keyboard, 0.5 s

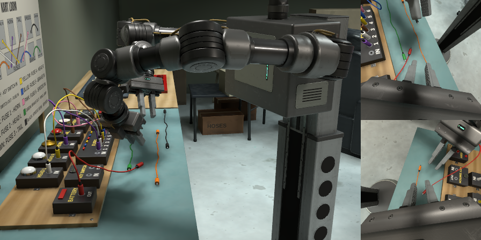R -102 362 1230, 13 76 -64, -88 -22 -43, 23. L -129 411 1124, 30 76 58, 89 0 -46, 23. Base. Camera 536, 0 30 95, 100 1 0

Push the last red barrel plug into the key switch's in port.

R> d6 r5 w24 i3 e6 l10 L> a30 f40 w41 e6
